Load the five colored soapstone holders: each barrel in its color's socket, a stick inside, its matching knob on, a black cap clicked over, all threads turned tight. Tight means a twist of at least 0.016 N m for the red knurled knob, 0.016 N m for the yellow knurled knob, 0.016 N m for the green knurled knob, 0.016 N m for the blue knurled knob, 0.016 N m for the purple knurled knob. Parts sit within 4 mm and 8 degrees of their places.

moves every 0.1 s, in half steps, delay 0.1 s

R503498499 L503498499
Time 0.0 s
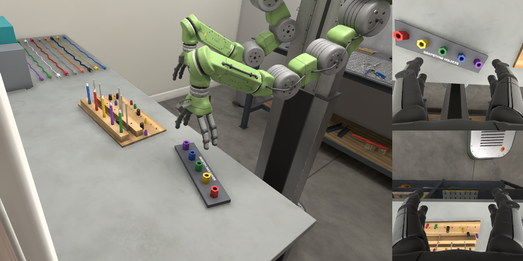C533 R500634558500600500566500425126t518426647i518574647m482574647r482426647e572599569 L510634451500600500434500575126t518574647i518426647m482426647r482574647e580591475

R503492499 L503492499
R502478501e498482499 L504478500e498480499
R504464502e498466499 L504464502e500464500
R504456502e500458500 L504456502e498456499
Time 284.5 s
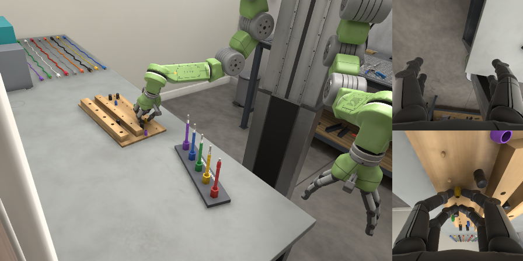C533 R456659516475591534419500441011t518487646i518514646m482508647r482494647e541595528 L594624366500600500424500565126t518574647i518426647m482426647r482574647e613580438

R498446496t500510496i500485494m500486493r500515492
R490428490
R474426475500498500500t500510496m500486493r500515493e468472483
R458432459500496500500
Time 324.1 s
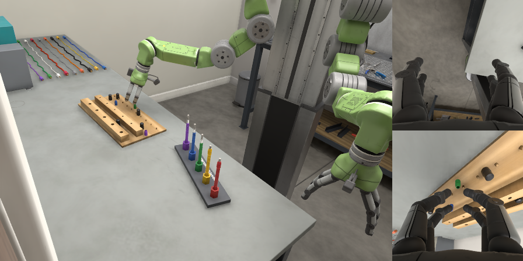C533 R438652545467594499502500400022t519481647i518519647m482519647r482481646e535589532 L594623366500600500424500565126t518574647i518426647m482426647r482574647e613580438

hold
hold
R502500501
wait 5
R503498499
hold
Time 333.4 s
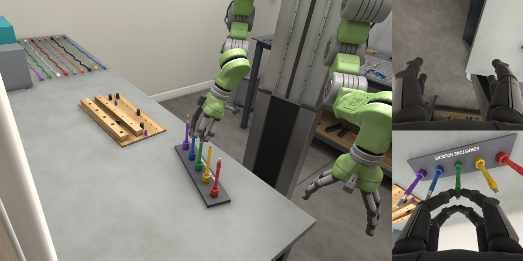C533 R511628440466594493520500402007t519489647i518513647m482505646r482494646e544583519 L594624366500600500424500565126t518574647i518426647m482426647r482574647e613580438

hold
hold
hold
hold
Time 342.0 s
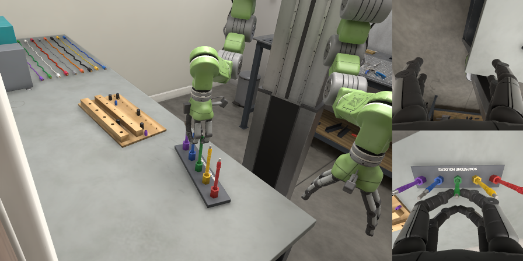C533 R510631439500600500527500404007t519488646i518511646m482506643r482495643e537591508 L594624366500600500424500565126t518574647i518426647m482426647r482574647e613580439

R504498519500610500500e504500512
R506498516500600500500t500510496i500486494m500491496r500509496e504498512
R507500512500574500500t500503499i500495499m500497499r500503499e503500509
R504500508500550500500t500499500i500501500m500501500r500499500
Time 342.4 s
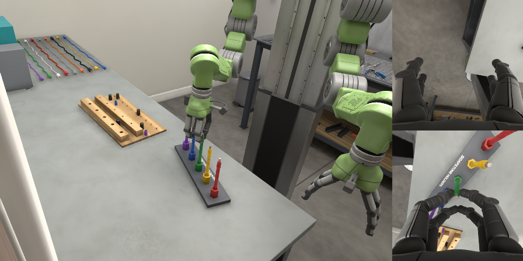C533 R511630443500600500448500415007t519488646i518511646m482506644r482495643e538591511 L594624366500600500424500565126t518574647i518426647m482426647r482574647e613580439

R503498507500526500500t500499500i500501500m500501500r500499500
Rt500498500i500502500m500502500r500498500
R501500503t500498500i500502500m500502500r500498500
Rt500498500m500502500r500498500
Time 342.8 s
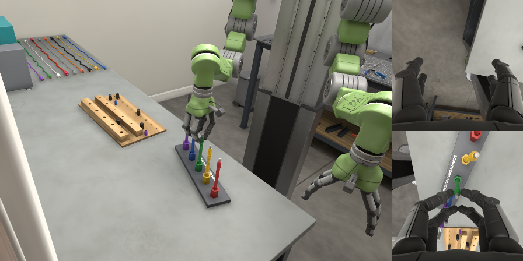C533 R511630444500600500429500429012t519485646i518513647m482508644r482492644e539592512 L594624366500600500424500565126t518574647i518426647m482426647r482574647e613580438

Rt500499500
Ri500503500m500505501r500494501
R499498502500496500500t500499500m500506502r500493502
R498498499500480500500m500507502r500493502
R497500498498460499500
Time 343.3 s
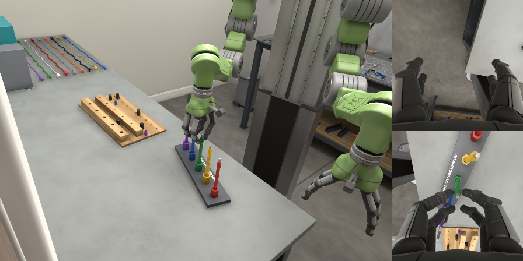C533 R511630443500600500432500427017t519483646i518516647m482513645r482486645e539592512 L594624366500600500424500565126t518574647i518426647m482426647r482574647e613580438

R495500494498430499500i500501500r500497501
R495498489500406500500
R497498486500394500500
R500500486500386500500
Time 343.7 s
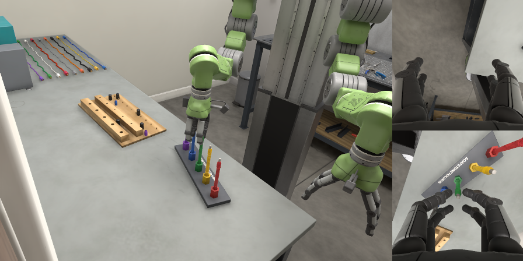C533 R510630441501600500483500402018t519483646i518517647m482517646r482483646e538589510 L594624366500600500424500565126t518574647i518426647m482426647r482574647e613580438

R503498485499382502500
R507498486497382501500
R511498488498384499500e502476494
R514498490500384500500e502474497
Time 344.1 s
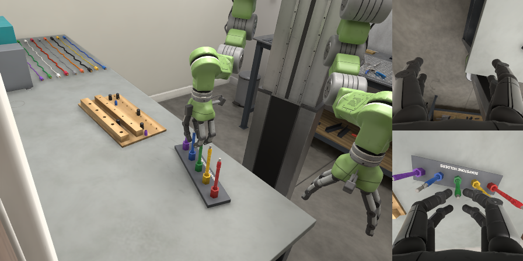C533 R511631437501600500565499424019t519483646i518518647m482517646r482483646e538586508 L594624366500600500424500565126t518574647i518426647m482426647r482574647e613580438

R516498494499382502500
R517498500499384502500
R518498502500384500500
R518500505500384500500
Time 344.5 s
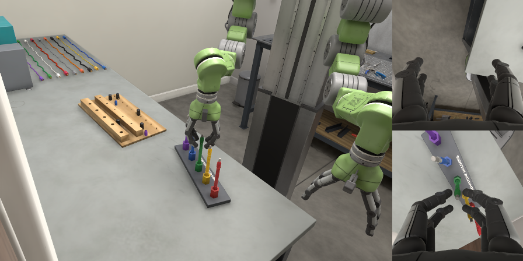C533 R514630436500600500600500492019t519483646i518518647m482517646r482483646e539581508 L594624366500600500424500565126t518574647i518426647m482426647r482574647e613580439

R516500509498384499500
R515498513498384499500
R513498516500384500500
R509500518500384500500
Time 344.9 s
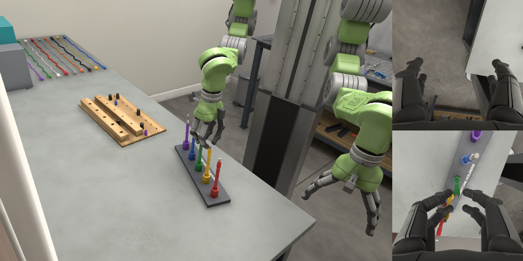C533 R518630438501600500561500579019t519483646i518518647m482517646r482483646e540578511 L594624366500600500424500565126t518574647i518426647m482426647r482574647e613580438

R504500519500382500500
R500498522500384500500e503500517
R497498522498384499500e503512514 Le499500497
R494500520498384499500e501506513
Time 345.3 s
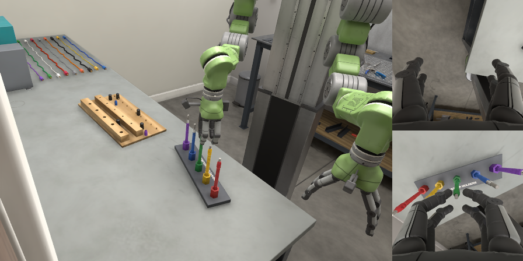C533 R519630441500600500478500597019t519483646i518518647m482517646r482483646e541576514 L594624366500600500424500565126t518574647i518426647m482426647r482574647e613580438

R491500516499390502500e502500508
R489500512499400502500t500502500i500497500m500498500r500502500e499498504
R492500509500426500500t500504500i500495500m500496500r500504500e497506501 Le500498500
R494498505500450500500i500495500e498504499
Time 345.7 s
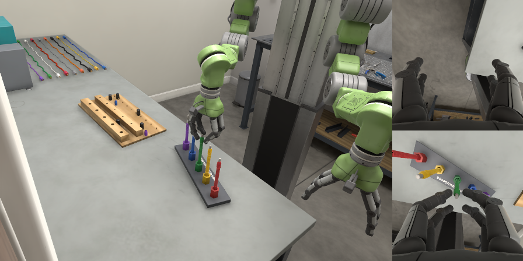C533 R517630444500600500415501553017t519484646i518517647m482516646r482483646e542577517 L594624366500600500424500565126t518574647i518426647m482426647r482574647e613580438

R498498503500474500500t500504500i500495500m500496500r500504500e498500499
Rt500501500i500497499r500503500
Rt500506498i500490496m500491497r500509497
Rt500511495i500483492m500485493r500515493
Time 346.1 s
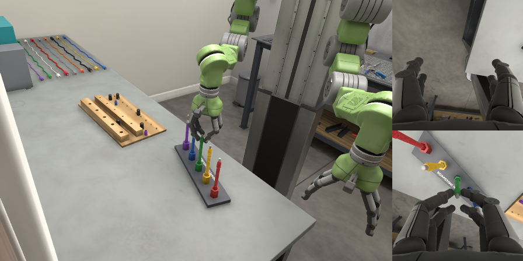C533 R516630444501600500408501539010t519487646i518513647m482512646r482487646e541577517 L594624366500600500424500565126t518574647i518426647m482426647r482574647e613579439

Rt500513494i500481491m500484492r500517492
R501498503500504500500t500514494i500481491m500487494
R502498501500520500500
R506500499500540500500
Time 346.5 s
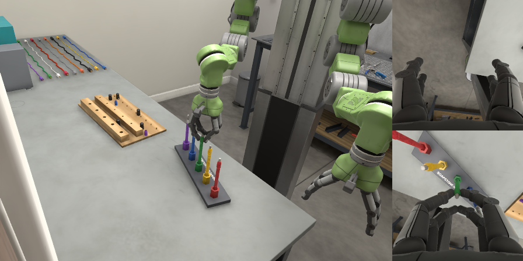C533 R516630444501600500408501540007t519488646i518511646m482506643r482494643e541577517 L594624366500600500424500565126t518574647i518426647m482426647r482574647e613579439

R509500497500570500500
R510498492500594500500
R511498488500608500500t500512495i500482492m500489495r500511495
R507500486500614500500
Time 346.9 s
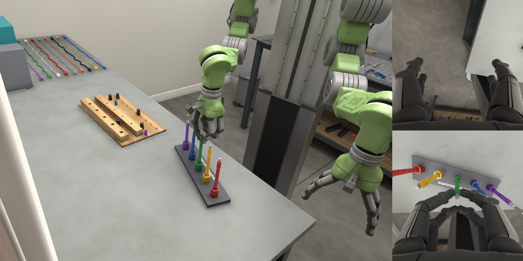C533 R518630443501600500447500585007t519488646i518511646m482505644r482494644e541580516 L594624366500600500424500565126t518574647i518426647m482426647r482574647e613579439

R503500485500616500500
R500498486500618500500i500483493m500490495r500510495
R496498485500618500500t500511495
R492498487500616500500i500484493m500491496r500510496
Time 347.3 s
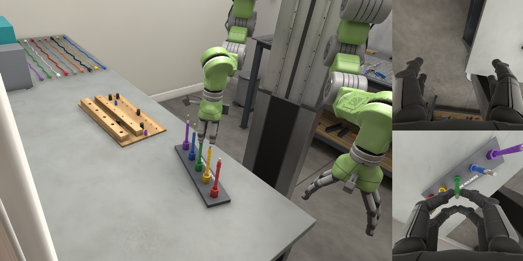C533 R519630439500600500521500598007t519488646i518511646m482505644r482494644e541584512 L594624366500600500424500565126t518574647i518426647m482426647r482574647e613579439

R488498489500616500500r500509496
R486498493500618500500
R483498496500618500500t500510496m500492496
R484500499500616500500i500485494
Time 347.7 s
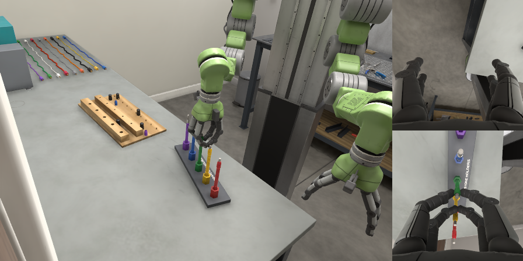C533 R517630436500600500589500546007t519488646i518512646m482505644r482494644e539588508 L594624366500600500424500565126t518574647i518426647m482426647r482574647e613579439

R483500503500616500500r500508496
R483498508500616500500m500493497
R483498510500616500500e494506498
R487498513500616500500i500486494e497498505
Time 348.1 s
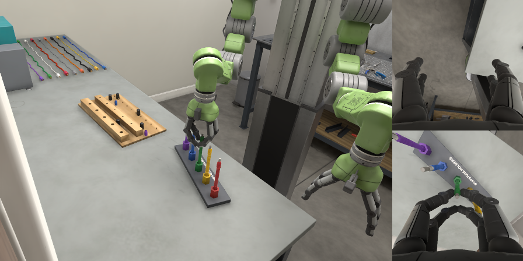C533 R513630436500600500592500460007t519488646i518512646m482506644r482494644e537591506 L594624366500600500424500565126t518574647i518426647m482426647r482574647e614579439

R489500517500618500500t500509496r500507497e499500509
R492500519500618500500m500494497e500502510
R497498522500616500500e501498513
R501498520500614500500e504496515
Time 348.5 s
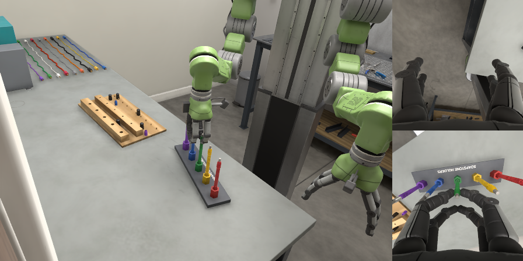C533 R510630440500600500516500401007t519488646i518512646m482506644r482494644e537591508 L594624366500600500424500565126t518574647i518426647m482426647r482574647e614579439

R504500519500608500500e505498513
R506498516500600500500t500507497i500490496m500495498r500505498e504500512
R507498512500576500500t500502499i500497499m500498499r500502499e503502507
R504498508500550500500t500499500i500501500m500501500r500499500
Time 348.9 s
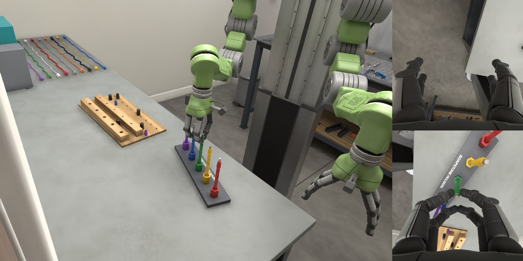C533 R511630443500600500442500418008t519488646i518512646m482506644r482494644e538591511 L594624366500600500424500565126t518574647i518426647m482426647r482574647e613579439

R503500507500526500500t500499500i500501500m500501500r500499500
Rt500498500i500502500m500502500r500498500
Rt500498500i500502500m500502500r500498500
Rt500497500i500503500m500504500r500497500
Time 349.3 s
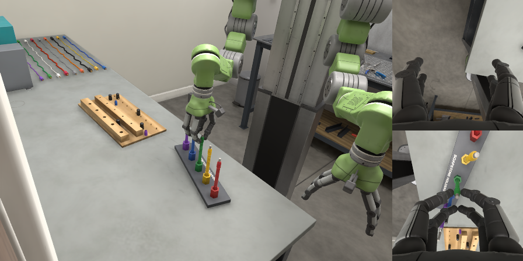C533 R511630444500600500429500429012t519486646i518514647m482508644r482492644e539592512 L594624366500600500424500565126t518574647i518426647m482426647r482574647e613579439

Ri500503500m500505501r500495501
Rm500506501r500494501
R500498500500496500500t500499500i500502500m500506502r500494502
R498498499500480500500r500495501
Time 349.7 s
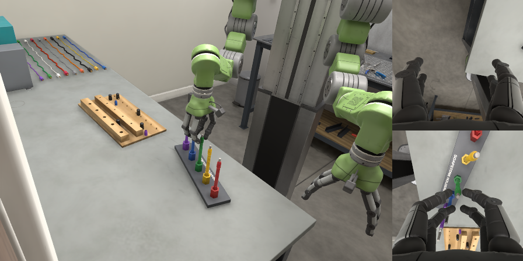C533 R511630444500600500430500429018t519483646i518517647m482513645r482487645e539592512 L594624366500600500424500565126t518574647i518426647m482426647r482574647e614579439

R497500498500460500500m500503501r500497501
R495500494500430500500m500502501
R495498489500406500500
R497498486498392499500r500499500
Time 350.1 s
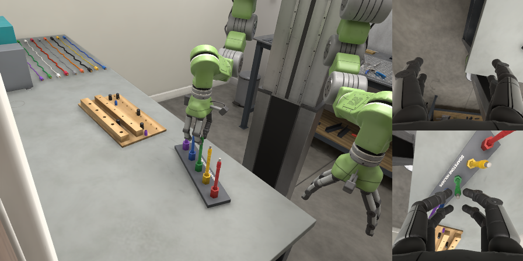C533 R510630442500600500463500407019t519483646i518518647m482517646r482483646e538590511 L594624366500600500424500565126t518574647i518426647m482426647r482574647e613579439

R499500484498386499500
R503498485500384500500
R507498486499384502500
R511498488499384502500e502476497
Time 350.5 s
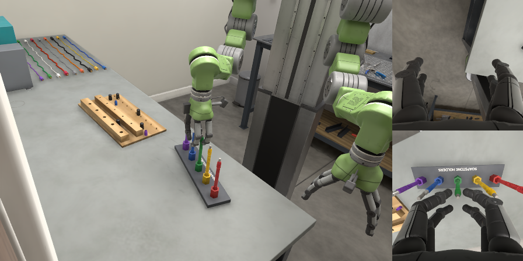C533 R510630439501600500537500407019t519483646i518518647m482517647r482483646e538587508 L594624366500600500424500565126t518574647i518426647m482426647r482574647e614579439

R513498492500382500500
R515498496500384500500
R518498498498384499500
R519498501498384499500
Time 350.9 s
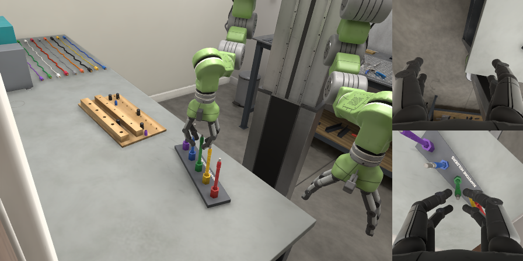C533 R514630436500600500598500480019t519483646i518518647m482517647r482482646e538582508 L594624366500600500424500565126t518574647i518426647m482426647r482574647e614579439

R517500507500384500500
R518500510500382500500
R515498513500384500500
R511498515498382499500
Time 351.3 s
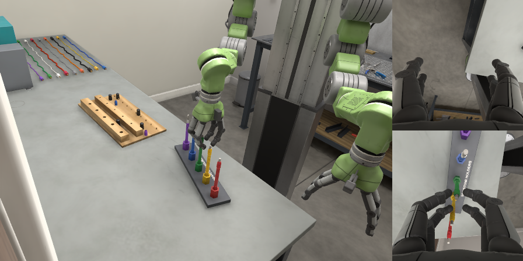C533 R518630437500600500577499564019t519483646i518518647m482517647r482482646e540579510 L594624366500600500424500565126t518574647i518426647m482426647r482574647e614579439

R509500518498384499500
R505500521499384502500
R501498520500384500500e504500515
R496498519500382500500e501510513 Le499500497
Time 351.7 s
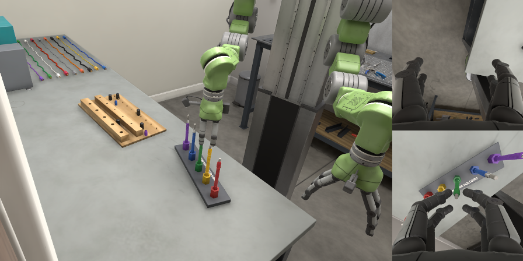C533 R519630440500600500500500600019t519483646i518518647m482517647r482482646e541576514 L594624366500600500424500565126t518574647i518426647m482426647r482574647e613579439

R494500520500384500500e501502513
R490500518500390500500e500500510
R488500514500400500500t500502500i500497500m500497500r500502500e498500506
R492500509500426500500t500504500i500494500m500495500r500504500e499508502 Le500498500
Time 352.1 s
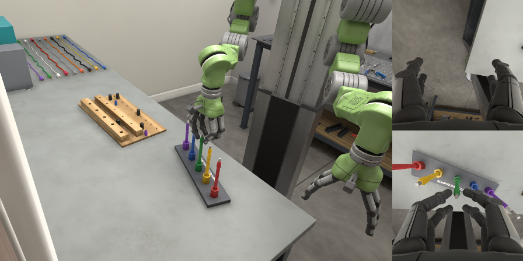C533 R517631444500600500425500566019t519483646i518518647m482517647r482482646e542576516 L594624366500600500424500565126t518574647i518426647m482426647r482574647e613579439

R494498505500450500500t500504500m500494500e498506499
R497498505500474500500t500504500i500495499r500504500
Rt500501500m500497499r500501500
Rt500506498i500490496m500491496r500508497
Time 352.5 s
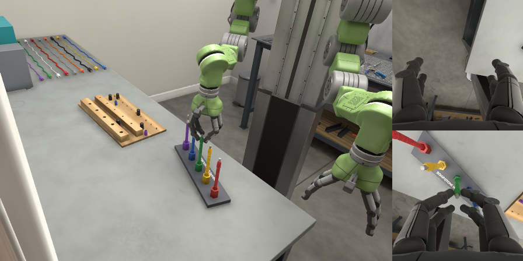C533 R516630445500600500408500539011t519486647i518513647m482512647r482487646e541577517 L594624366500600500424500565126t518574647i518426647m482426647r482574647e614578439

Rt500511495i500483492m500485492r500514493
Rt500513494i500481491m500483492r500517492
Rm500488494
R502500501500502500500t500513495i500481492m500488495
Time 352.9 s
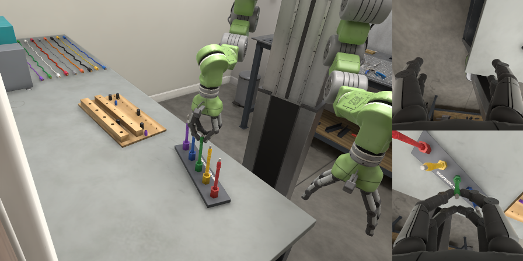C533 R516630445500600500408500539007t519488646i518511646m482504643r482493643e541577517 L594624366500600500424500565126t518574647i518426647m482426647r482574647e614578439

R504500501500520500500r500512495
R506498499500542500500
R509498497500570500500
R510498492500594500500t500511495i500483493m500491496r500510496
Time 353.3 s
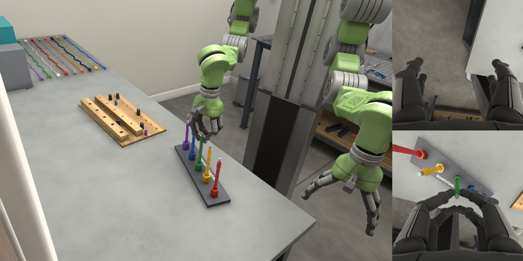C533 R517630444500600500419500559007t519488646i518511646m482504644r482493644e541578517 L594624366500600500424500565126t518574647i518426647m482426647r482574647e614578439

R510498490500608500500t500510495i500485493m500492496r500509496
R507500486500614500500t500509496i500487494m500494497r500507497
R504500483500616500500i500488495m500495498r500506498
R500498486500616500500t500509496
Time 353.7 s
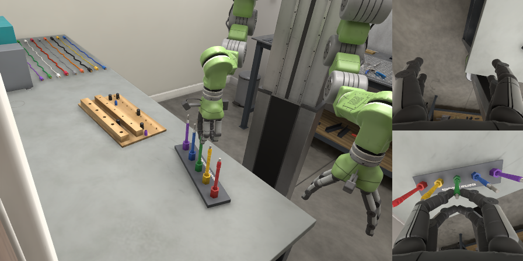C533 R519630441501600500477500597007t519487646i518511646m482504644r482493644e541582514 L594624366500600500424500565126t518574647i518426647m482426647r482574647e614578439

R495498487499616502500
R492498487500618500500
R489498488500616500500
R487498491500616500500
